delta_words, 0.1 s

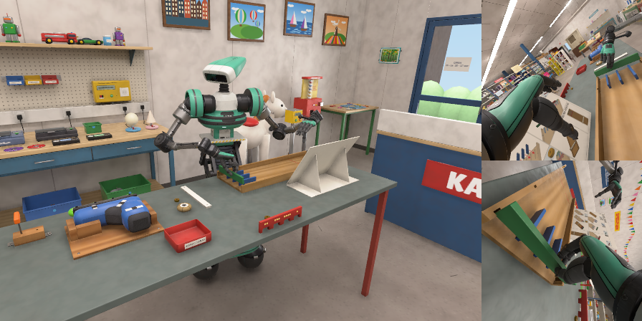R -36 615 1555, 38 85 -35, 82 -13 56, 7, tips 14 35 124, 23 57 126, 6 58 125, -10 43 56, -22 42 51. L 371 455 1752, -32 82 -47, 46 57 68, 96, tips 15 12 123, 21 -106 124, 4 -106 125, -13 -107 122, -28 -104 102. Base. Camera 697, 1 33 94, 100 -2 0

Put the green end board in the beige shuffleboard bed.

R right 2 down 3 away 5 tipleft 1 close 7t501513496i498492497m500495498r500500500l501499500 L right 0t500500500 B500500500
